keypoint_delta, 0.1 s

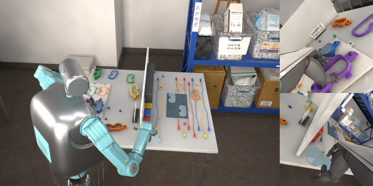R 90 1391 1353, 0 100 0, 49 0 87, 19, tips 16 23 106, 17 70 108, 6 44 67. L -410 1448 1769, -1 100 0, -100 -1 8, 42, tips 16 -18 124, 21 -74 125, 5 -74 125. Base. Camera 1483, 0 60 80, 100 -1 0

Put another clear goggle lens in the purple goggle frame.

R500500500507500513493500487t500502499i500495499m500500500 L500499500496500501505500500t500500500i500498500m500498500 B500500500
